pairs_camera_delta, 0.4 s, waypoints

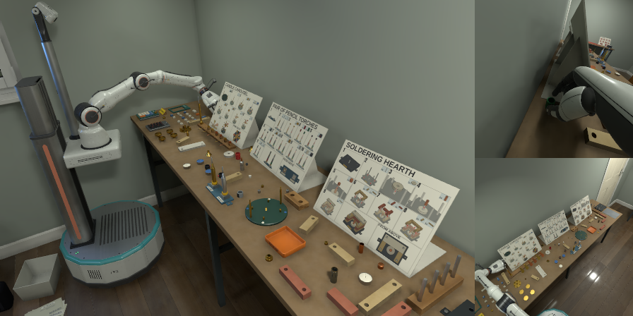R -81 -295 2227, 51 76 40, 36 23 -90, 9, tips 22 57 177, 24 112 179, 2 61 103, -15 57 94, -31 56 85. Base. Camera 827, -7 -88 -48

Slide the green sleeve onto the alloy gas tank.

grip=-5 thumb thumb_x=+0 thumb_y=+4 thumb_z=-1 index index_x=-2 index_y=-3 index_z=-1 middle middle_x=+0 middle_y=+1 middle_z=+1 ring ring_x=+1 ring_y=+1 ring_z=-1 little little_x=+1 little_y=+0 little_z=-1 | base forward=+0 left=+0 turn_left=+0.0
